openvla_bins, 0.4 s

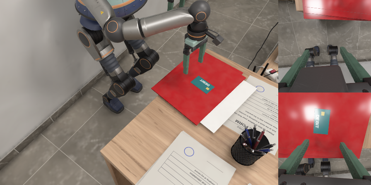R 215 -109 863, 10 66 74, -75 55 -38, 80. L 149 -318 897, 2 60 80, -60 65 -47, 80. Camera 1499, -3 -60 -80

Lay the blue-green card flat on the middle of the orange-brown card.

94 110 109 125 129 127 255 128 128 128 128 128 128 255
